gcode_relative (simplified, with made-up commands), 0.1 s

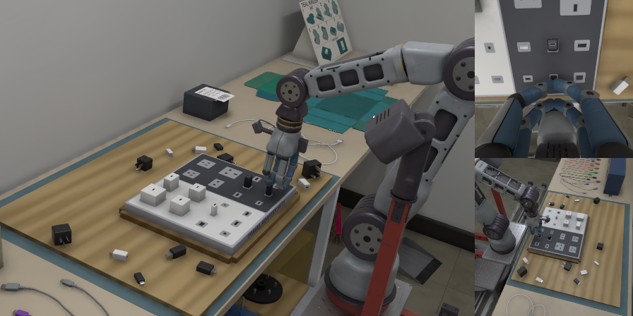R 573 5 89, 4 0 -100, 0 -100 0, 0, tips 18 -5 146, 18 5 146, -18 5 147, -18 -6 147. Base. Camera 108 1214 789, 39 -81 -45, -87 -48 11

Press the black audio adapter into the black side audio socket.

G91 G1 X0.1 Y0.0 Z-2.8
M100 (thumb) -0.1 6.5 -4.0
M100 (index) 0.0 -9.6 -6.1
M100 (middle) 0.0 -9.8 -6.3
M100 (ring) 0.0 9.8 -6.3
